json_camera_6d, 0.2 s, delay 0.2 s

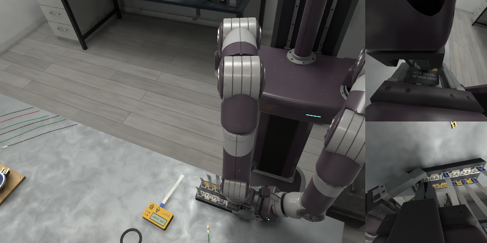R 177 249 878, 21 42 89, -91 -25 33, 10. L 187 258 884, -70 15 70, 40 -73 56, 70. Base. Camera 1685, -10 -64 -76
{"right": {"position": [0.177, 0.249, 0.878], "rotation": [-0.356, 0.875, -0.328, -0.912, -0.248, 0.328], "gripper": 0.010}, "left": {"position": [0.187, 0.258, 0.884], "rotation": [-0.596, -0.669, -0.443, 0.401, -0.727, 0.558], "gripper": 0.070}, "base": [0.000, 0.000, 0.000]}

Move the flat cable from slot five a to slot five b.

{"right": {"position": [0.177, 0.255, 0.884], "rotation": [-0.354, 0.879, -0.320, -0.911, -0.247, 0.329], "gripper": 0.000}, "left": {"position": [0.189, 0.262, 0.892], "rotation": [-0.611, -0.665, -0.430, 0.402, -0.728, 0.555], "gripper": 0.059}, "base": [0.000, 0.000, 0.000]}
